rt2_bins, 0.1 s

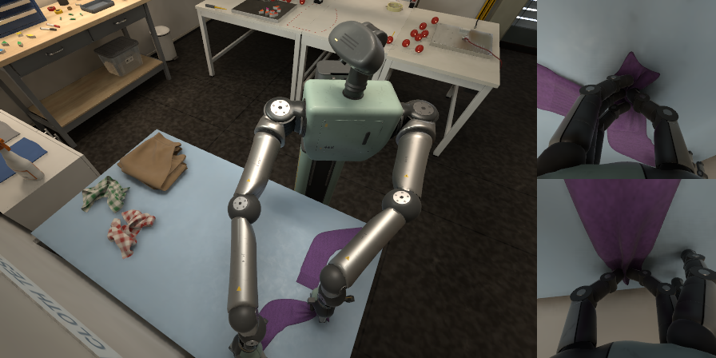R 758 -337 818, 28 -15 -95, 52 85 2, 1, tips 0 -12 143, 23 81 143, 0 6 144, -23 77 145. L 599 -80 819, 0 0 -100, 100 2 0, 0, tips 0 9 145, 23 0 145, 0 -8 147, -23 1 145. Base. Camera 782 -258 1824, -60 -1 -80, -3 100 0

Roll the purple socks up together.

0 128 128 135 128 128 128 255 128 128 128 128 128 128 128 128 128 128 128 128 128 128 135 128 128 128 254 128 128 128 128 128 128 128 128 128 128 128 128 128 128 128
